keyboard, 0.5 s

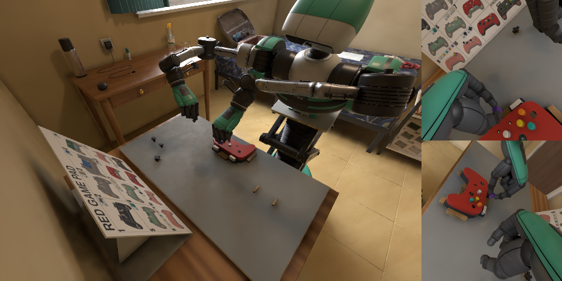R -86 448 644, 0 100 0, 59 0 -81, 8, tips 15 31 124, 15 63 125, 6 44 74, -10 40 66, -22 39 59. L 34 473 531, 0 100 0, 79 0 62, 0, tips 15 -36 124, 16 -58 125, 6 -45 63, -10 -42 56, -22 -42 51. Base. Camera 564, -1 67 74, 100 2 0

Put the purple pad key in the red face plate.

L> a8 f12 w45 q7
